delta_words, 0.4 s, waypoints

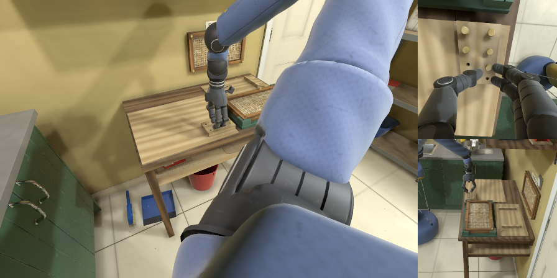R 30 512 682, 0 100 0, 45 0 -89, 17, tips 0 -21 177, 15 19 178, -15 19 178. Base. Head -63 42. Camera 582, 0 67 74, 100 0 0

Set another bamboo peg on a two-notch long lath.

R down 14 tipaway 0 close 1t500499500i500500500m500500500 B500500500
